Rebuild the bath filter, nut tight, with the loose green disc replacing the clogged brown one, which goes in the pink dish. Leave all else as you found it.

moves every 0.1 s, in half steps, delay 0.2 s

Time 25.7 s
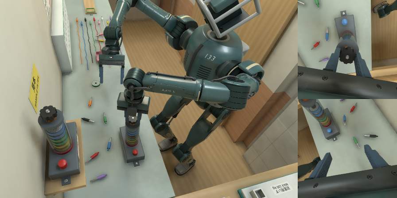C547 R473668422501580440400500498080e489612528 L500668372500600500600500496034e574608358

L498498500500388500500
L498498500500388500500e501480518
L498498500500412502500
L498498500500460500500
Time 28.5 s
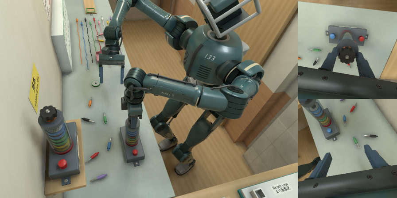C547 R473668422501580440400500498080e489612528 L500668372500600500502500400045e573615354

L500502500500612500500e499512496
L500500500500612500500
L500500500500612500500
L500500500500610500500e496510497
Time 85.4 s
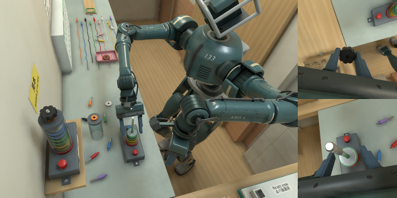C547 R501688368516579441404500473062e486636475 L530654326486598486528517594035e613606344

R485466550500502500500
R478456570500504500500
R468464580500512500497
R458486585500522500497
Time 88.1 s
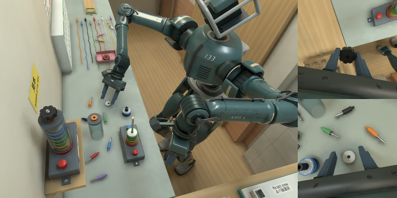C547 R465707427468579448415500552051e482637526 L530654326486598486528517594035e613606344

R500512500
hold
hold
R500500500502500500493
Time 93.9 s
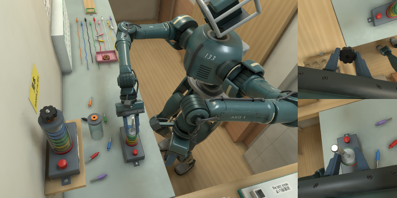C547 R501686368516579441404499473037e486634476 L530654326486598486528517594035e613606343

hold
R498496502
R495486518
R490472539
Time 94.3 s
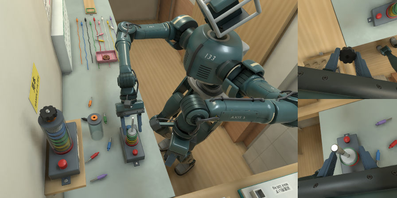C547 R501686368516579441404499473054e486634476 L530654326486598486528517594035e613606343

R483460562500502500500
R479458580500508500500
R478478586500520500500
R482502586500530498503
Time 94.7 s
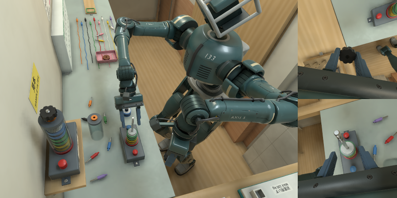C547 R499680376515579441403499474054e483631484 L530654326486598486528517594035e613606343

R485520579500534498500e500470573
R486530571502536500500e504472559
R489532565502536500500
R489534563500538498503
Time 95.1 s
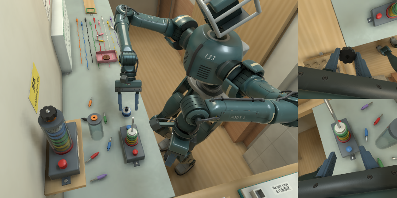C547 R494679394504579438400500493057e481625502 L530654326486598486528517594035e613606343

R489544563500536498500
R490552555500532500500
R493554535500520500500
R496548516500510500500
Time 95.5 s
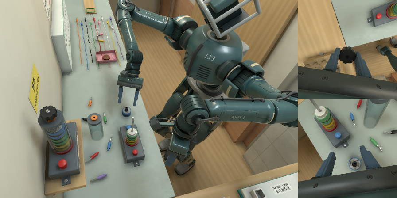C547 R492687409488579440402500520060e482624512 L530654326486598486528517594035e613606344

R497528504
hold
hold
hold
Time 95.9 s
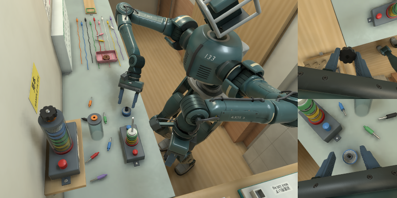C547 R491697413482579441405500530060e480630514 L530654326486598486528517594035e613606344

R500518500502500500497e499502490
R500540498500500500494e495516489
R498550498
R498550500
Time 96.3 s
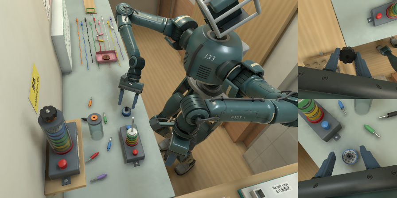C547 R491700413482579442405500530055e480630514 L530654326486598486528517594035e613606344

R500548500500500500497
R500540500
R500524500
hold
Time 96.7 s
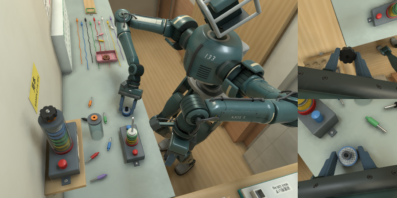C547 R491710413482579442405500530051e479637512 L530654326486598486528517594035e613606344

hold
R500498500500500500495
hold
R500500500500500500495
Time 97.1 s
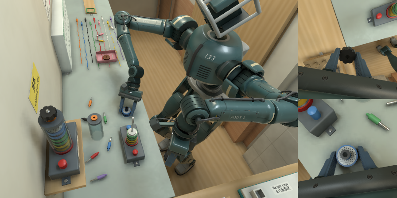C547 R491712413482579442405500530047e479639511 L530654326486598486528517594035e613606344

hold
R500500500500500500495
R500500500500500500504
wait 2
R500482500500500500490
R500466500e504470501
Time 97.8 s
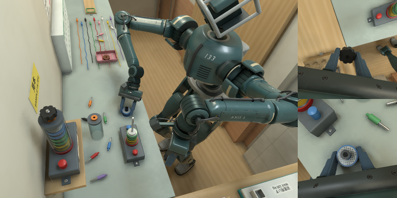C547 R491712413482579442405500530045e479639511 L530654326486598486528517594035e613606344

R500456498
R503456496
R501456496500498500500
R501456494500496500500
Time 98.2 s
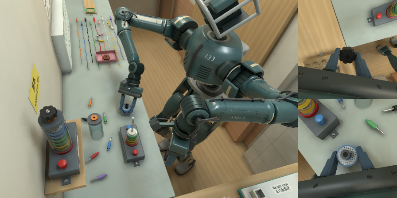C547 R491705413482579441405500530045e480634512 L530654326486598486528517594035e613606344

R501454490500496500500
R504456486500496500500
R505456482500494500500e505470493
R503456480500492500500e508466489
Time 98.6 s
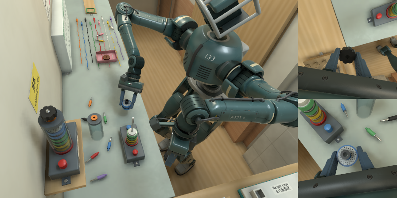C547 R491695411483579441404500528045e481629513 L530654326486598486528517594035e613606344

R505456477500492500500
R508456475500490500500
R506456473500490500500
R506456471500490500500
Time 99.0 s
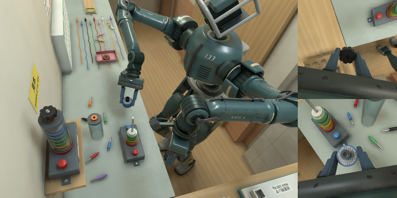C547 R492685407487579440402500522045e482622510 L530654326486598486528517594035e613606344

R507456469500488500500
R506456471500488500500
R506456471500490500500
R506454471500490500500
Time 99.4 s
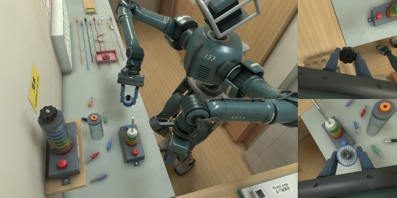C547 R494676400492579440401500514045e483619507 L530654326486598486528517594035e613606344

R506456471500490500500
R506456471498488500500e507486477
R506456471498488500500
R506456469500490500500
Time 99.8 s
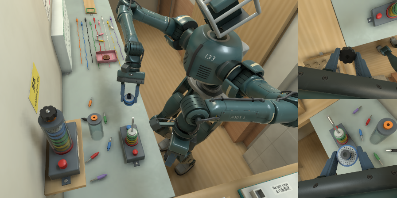C547 R495666394496579439400500506045e484617502 L530654326486598486528517594035e613606344

R507456467500488500500
R508458461500486500500
R512464443500480500500
R517474426500472502500
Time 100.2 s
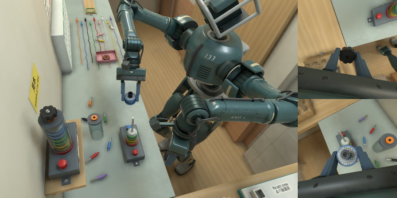C547 R497656387502579439400500497045e486614496 L530654326486598486528517594035e613606344

R517496424500472502500
R515518436498476500500
R510530461498486500500
R502532484498494500500
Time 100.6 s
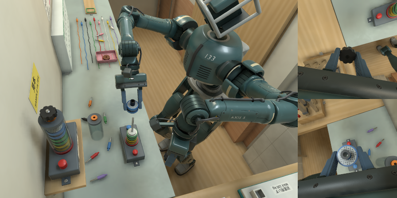C547 R500653372513579441403500478045e488617481 L530654326486598486528517594035e613606344

R501522496
R500508500500500500500
hold
hold
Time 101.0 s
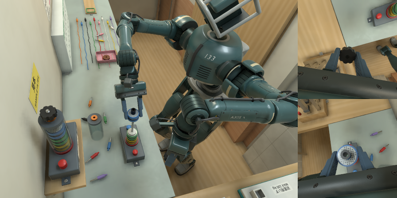C547 R501659368516579440404500473045e489622476 L530654326486598486528517594035e613606344

R500506502
R500510502
R500512502
R500510500
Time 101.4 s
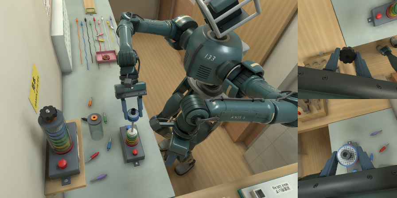C547 R501659368516579441404500473045e489622476 L530654326486598486528517594035e613606344

R500508500
hold
hold
hold
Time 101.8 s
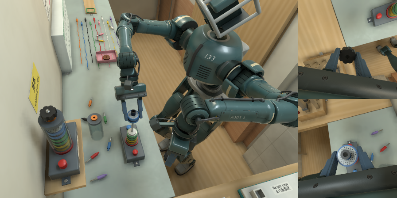C547 R501661368516579441404500473045e488623476 L530654326486598486528517594035e613606344

R500502500
R500506500
R500510500
R500510500
R500506500
hold
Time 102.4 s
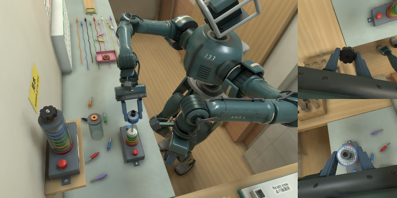C547 R501662368516579441404500473045e488624476 L530654326486598486528517594035e613606344

hold
R500508500
R500516500
R500520500
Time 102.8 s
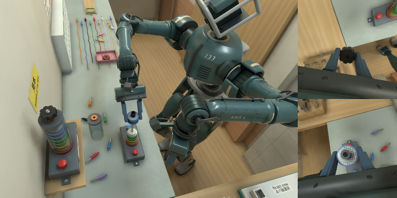C547 R501663368516579441404500473045e488624476 L530654326486598486528517594035e613606344

R500520500
R500530500
R500542500
R500554500
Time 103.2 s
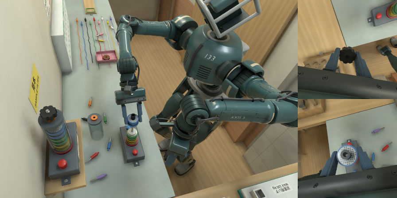C547 R501668368516579441404500473045e487626476 L530654326486598486528517594035e613606344

R500558500
R500546500
R500534502
R500522500
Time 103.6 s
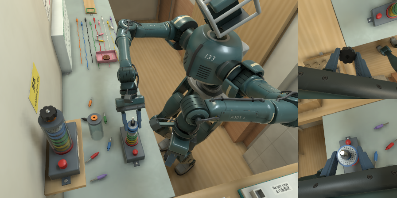C547 R501679368516579441404500473045e486631476 L530654326486598486528517594035e613606344

R500516500
R500508500
hold
hold
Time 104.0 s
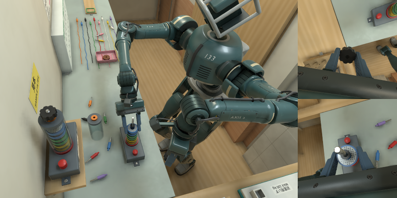C547 R501684368516579441404500473045e486634476 L530654326486598486528517594035e613606344

R500500500502500500511
R500500500502500500515
R500500500500500500500
R500498500
hold
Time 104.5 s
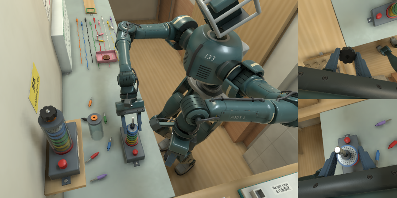C547 R501684368516579441404500473055e486634476 L530654326486598486528517594035e613606344

R500496502
R496488516e496484516
R490476531
R483462550
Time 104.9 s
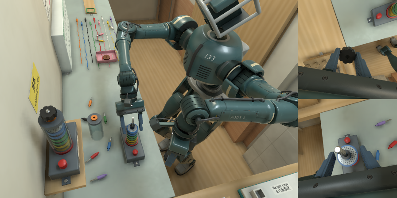C547 R501683368516579441404500473060e486634476 L530654326486598486528517594035e613606344

R475452559500504500504
R457454548500514500500
R439460532500524500505
R430472512500530500500
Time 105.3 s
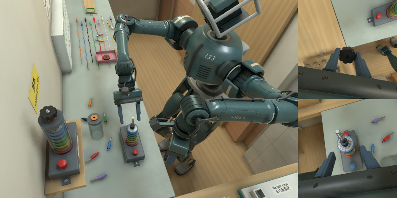C547 R497676378515579441403500475062e483629486 L530654326486598486528517594035e613606343

R428482496500532500505
R429486488502534500500
R431486488502534500503
R431486490500532500500
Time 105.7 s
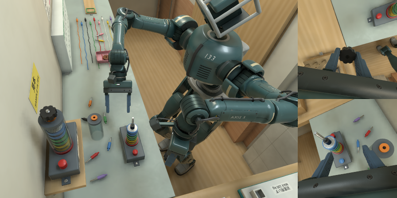C547 R483669382503579438400500495072e483625491 L530654326486598486528517594035e613606343

R431488490498532500504
R433500490500532500500
R441514492500528500500
R462530495500518502500
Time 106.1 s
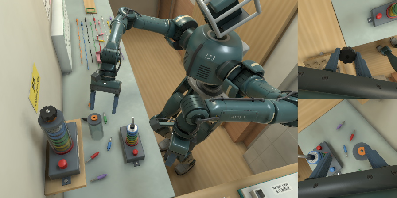C547 R468666379488579440402500520079e485622487 L530654326486598486528517594035e613606344

R484534498500508502500e501506492
R496522499e501502496
hold
hold
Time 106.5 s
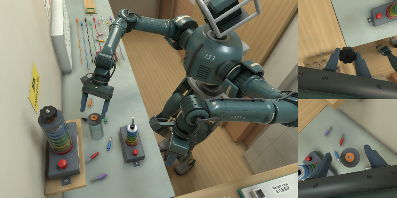C547 R459672378479579442406500534079e485624484 L530654326486598486528517594035e613606344

hold
R500520500500500500497
R500538500
R500550500500500500497
R500552500500500500495
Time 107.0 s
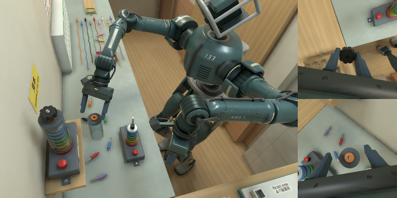C547 R459674378479579442406500534076e485624484 L530654326486598486528517594035e613606344

R500552500500500500496
R500550500500500500495
R500546500
R500540500
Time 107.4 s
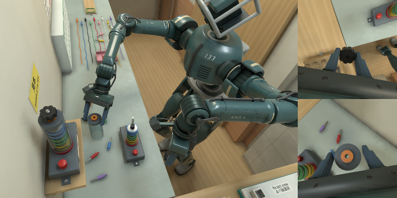C547 R459685378479579442406500534069e484629483 L530654326486598486528517594035e613606344

R500522500
hold
hold
R500498500500500500495
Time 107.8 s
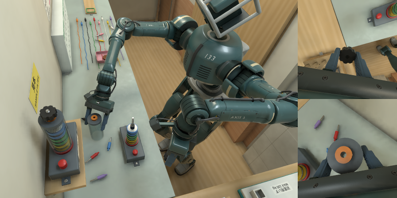C547 R459693378479579442406500534066e484633482 L530654326486598486528517594035e613606344

hold
R500500500500500500495
R500500500500500500495
R500500500500500500495
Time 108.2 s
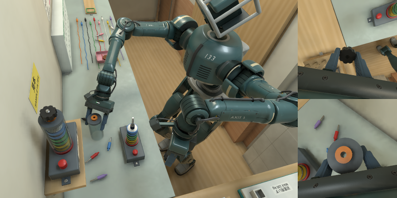C547 R459693378479579442406500534061e484633482 L530654326486598486528517594035e613606344

hold
R500500500500500500495
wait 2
R500482500500500500492
R500466500
R500454500
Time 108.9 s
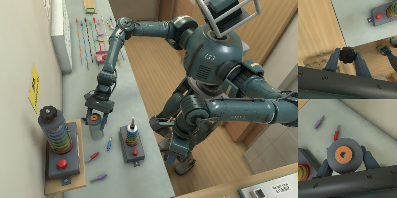C547 R459693378479579442406500534059e484633482 L530654326486598486528517594035e613606344

R502456500
R504454499500496500500
R507454497500494500500
R508454497500494500500
